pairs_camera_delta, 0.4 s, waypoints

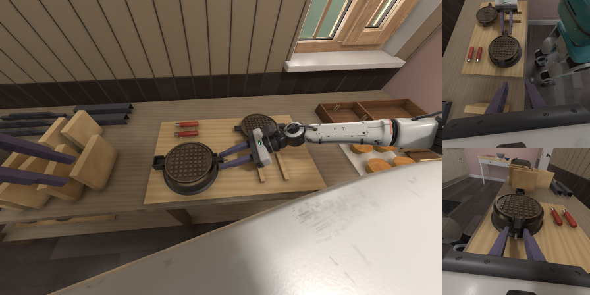R 6 49 555, -86 35 36, -8 -80 59, 40. L -349 49 325, 48 39 78, 29 78 -56, 45. Base. Head -19 54. Camera 534, 0 -59 -81

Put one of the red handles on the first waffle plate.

R: position x=+0 y=-30 z=-29 rotation rx=+0.1 ry=+0.3 rz=-0.2 | L: position x=+0 y=+0 z=+0 | base forward=+0 left=+0 turn_left=+0.0
